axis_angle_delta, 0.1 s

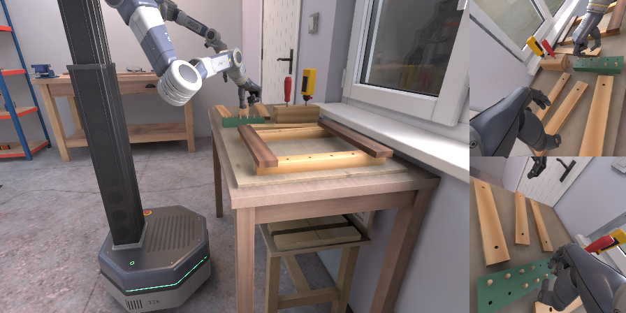R 462 -3 846, 5 3 -100, 73 68 6, 12, tips 17 27 106, 18 65 107, 6 43 74, -10 40 66, -21 39 59. L 438 284 937, 0 0 -100, -82 57 0, 60, tips 15 -9 125, 23 -84 126, 6 -84 125, -10 -40 66, -22 -39 59. Base. Camera 252 -1034 1065, 13 91 -39, 99 -15 -2

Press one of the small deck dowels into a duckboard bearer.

right position: -0.2 -0.1 -2.5; rotation: 0.30 0.12 0.95 2.1; gripper: 1.3; thumb: 0.1 -0.1 0.0; index: 0.0 0.1 0.0; middle: 0.0 0.0 0.1; ring: 0.0 0.0 0.0; little: 0.0 0.0 0.0
left position: 0.0 0.0 0.0; rotation: 1.00 -0.03 -0.06 0.1; gripper: 6.1; thumb: 0.0 0.0 0.0; index: 0.0 0.0 0.0; middle: 0.0 0.0 0.0; ring: 0.0 0.0 0.0; little: 0.0 0.0 0.0
base: 0.0 0.0 0.0
